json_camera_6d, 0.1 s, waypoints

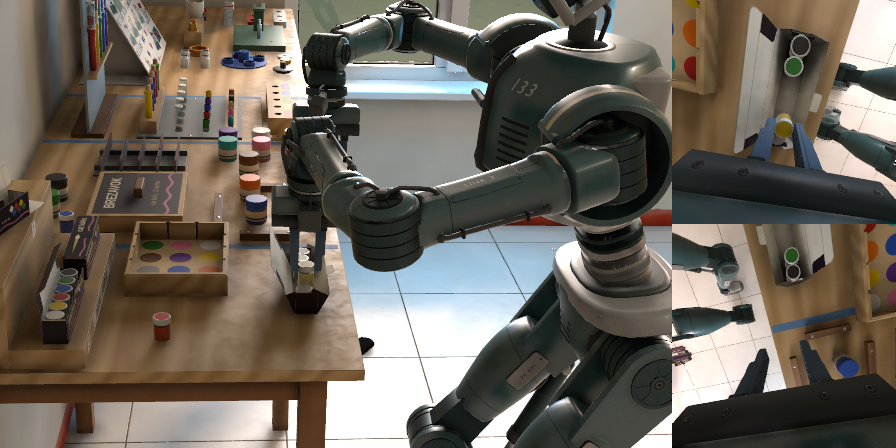R -20 -83 1830, -3 97 26, -100 -1 -9, 44. L -45 58 1649, -5 87 49, 100 2 8, 25. Base. Camera 780, 4 -92 -40
{"right": {"position": [-0.020, -0.083, 1.830], "rotation": [0.082, 0.259, -0.962, -0.996, -0.011, -0.087], "gripper": 0.044}, "left": {"position": [-0.045, 0.058, 1.649], "rotation": [-0.058, -0.491, 0.869, 0.997, 0.017, 0.077], "gripper": 0.025}, "base": [0.000, 0.000, 0.000]}

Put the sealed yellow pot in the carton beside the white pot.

{"right": {"position": [-0.021, -0.083, 1.831], "rotation": [0.082, 0.259, -0.962, -0.996, -0.010, -0.087], "gripper": 0.044}, "left": {"position": [-0.046, 0.074, 1.656], "rotation": [-0.071, -0.495, 0.866, 0.996, 0.009, 0.087], "gripper": 0.022}, "base": [0.000, 0.000, 0.000]}
